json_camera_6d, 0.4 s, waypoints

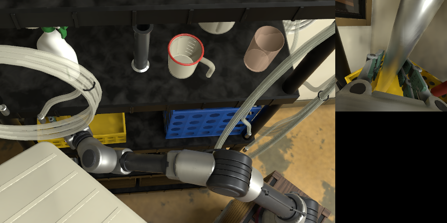R -357 1 1345, -62 -57 54, 77 -56 29, 46. Camera 1458, 9 -36 -93
{"arm": {"position": [-0.357, 0.001, 1.345], "rotation": [-0.137, -0.598, -0.790, 0.773, -0.563, 0.292], "gripper": 0.046}}

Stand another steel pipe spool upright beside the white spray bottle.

{"arm": {"position": [-0.315, 0.006, 1.296], "rotation": [-0.188, -0.433, -0.882, 0.757, -0.636, 0.150], "gripper": 0.036}}
